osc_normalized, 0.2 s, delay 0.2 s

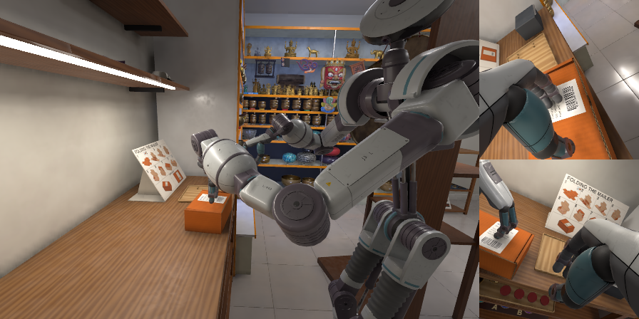R 491 -301 1047, 15 10 -98, 98 -18 13, 21, tips 21 37 153, 29 78 154, 6 78 155. L 649 -96 956, 0 16 -99, -5 99 16, 69, tips 21 -13 153, 30 -103 155, 6 -103 154. Base. Camera 528 796 1316, 1 -98 -22, -100 -2 3

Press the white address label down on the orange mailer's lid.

[0.000, 0.000, 0.000, 0.000, 0.000, 0.000, 0.65, 0.000, 0.000, 0.000, 0.000, 0.000, 0.000, 0.000, 0.000, 0.000, -0.066, 0.009, -0.039, 0.000, 0.000, 0.000, -0.17, 0.000, 0.000, 0.000, 0.000, 0.000, 0.000, 0.000, 0.000, 0.000, 0.000, 0.000, 0.000]
